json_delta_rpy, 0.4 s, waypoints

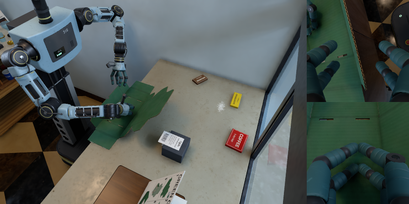R 480 26 29, -1 75 -66, 100 1 0, 0, tips 19 -6 130, 19 7 131, -19 7 129, -19 -6 129. L 334 141 77, 21 -54 -82, -89 25 -38, 60, tips 19 38 131, 19 -38 131, -19 -38 131, -19 38 131. Base. Camera 1007 -689 1024, -31 61 -73, 89 46 0

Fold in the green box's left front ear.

{"right": {"position": {"x": -0.9, "y": -0.3, "z": -9.9}, "rotation": {"roll": -0.4, "pitch": 0.2, "yaw": 0.1}, "thumb": {"thumb_x": 0.0, "thumb_y": 1.2, "thumb_z": -1.1}, "index": {"index_x": 0.0, "index_y": -3.7, "index_z": -1.4}, "middle": {"middle_x": 0.0, "middle_y": -2.7, "middle_z": -0.6}, "ring": {"ring_x": 0.0, "ring_y": 2.4, "ring_z": -0.6}}, "left": {"position": {"x": -40.6, "y": 75.7, "z": -12.0}, "rotation": {"roll": -17.5, "pitch": 17.6, "yaw": 3.6}, "grip": 0.57, "thumb": {"thumb_x": 0.0, "thumb_y": 1.6, "thumb_z": 0.0}, "index": {"index_x": 0.0, "index_y": -1.9, "index_z": 0.0}, "middle": {"middle_x": 0.0, "middle_y": -1.9, "middle_z": 0.0}, "ring": {"ring_x": 0.0, "ring_y": 1.8, "ring_z": 0.0}}, "base": {"forward": 0.1, "left": 0.0, "turn_left": 0.0}}
